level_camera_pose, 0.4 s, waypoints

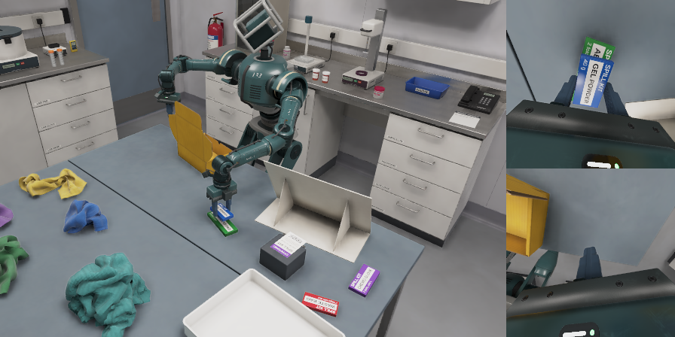R -393 868 1903, 0 100 1, -97 0 24, 0. L -81 966 1242, -1 100 0, 80 0 60, 50. Base. Camera 1028, 2 53 85, 100 -4 0
R402717726500600501403500524000 L480742561499600500580500560050 B500500500

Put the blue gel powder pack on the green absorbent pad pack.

L480750559499600500584501554072
